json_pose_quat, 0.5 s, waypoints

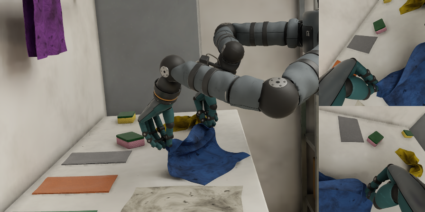R 401 -21 98, -2 23 -97, 74 -65 -17, 0, tips 15 40 123, 21 46 124, 8 50 125, -13 47 122, -27 49 109. L 506 142 95, -17 -5 -98, -78 62 10, 0, tips 16 -40 125, 22 -52 126, 6 -51 126, -13 -47 122, -27 -49 110. Camera 379 1201 401, 13 -97 -19, -99 -11 -8
{"right": {"position": [0.401, -0.021, 0.098], "rotation": [0.111, -0.907, -0.404, -0.037], "gripper": 0.000, "thumb": [0.015, 0.040, 0.123], "index": [0.021, 0.046, 0.124], "middle": [0.008, 0.050, 0.125], "ring": [-0.013, 0.047, 0.122], "little": [-0.027, 0.049, 0.109]}, "left": {"position": [0.506, 0.142, 0.095], "rotation": [0.087, 0.434, -0.896, -0.014], "gripper": 0.000, "thumb": [0.016, -0.040, 0.125], "index": [0.022, -0.052, 0.126], "middle": [0.006, -0.051, 0.126], "ring": [-0.013, -0.047, 0.122], "little": [-0.027, -0.049, 0.110]}}

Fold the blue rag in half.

{"right": {"position": [0.405, -0.024, 0.102], "rotation": [0.114, -0.903, -0.413, -0.034], "thumb": [0.021, 0.078, 0.100], "index": [0.018, 0.024, 0.111], "middle": [0.005, 0.038, 0.119]}, "left": {"position": [0.509, 0.140, 0.099], "rotation": [0.088, 0.441, -0.893, -0.018], "thumb": [0.021, -0.085, 0.097], "index": [0.018, -0.025, 0.112], "middle": [0.005, -0.037, 0.118]}}
